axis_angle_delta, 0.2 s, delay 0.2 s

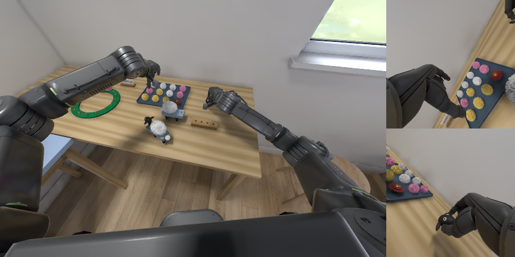R 645 -130 81, 43 11 -90, 90 2 43, 12, tips 13 22 104, 13 54 106, 6 37 54, -8 35 49, -18 34 44. L 671 130 190, 37 20 -91, -85 47 -24, 49, tips 12 3 105, 12 -81 106, 5 -36 62, -8 -34 56, -18 -33 50. Base. Camera 129 -6 516, 61 -5 -79, -8 -100 0

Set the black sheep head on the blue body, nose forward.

right position: -2.0 4.1 1.8; rotation: 1.00 -0.03 0.07 20.5; gripper: 0.0; thumb: 0.0 0.8 -0.1; index: 0.1 -0.8 -0.2; middle: 0.0 0.0 0.0; ring: 0.0 0.0 0.0; little: 0.0 0.0 0.0
left position: 0.0 0.0 0.0; gripper: 4.9; thumb: 0.0 0.0 0.0; index: 0.0 0.0 0.0; middle: 0.0 0.0 0.0; little: -0.1 0.0 0.0
base: 0.0 0.0 0.0
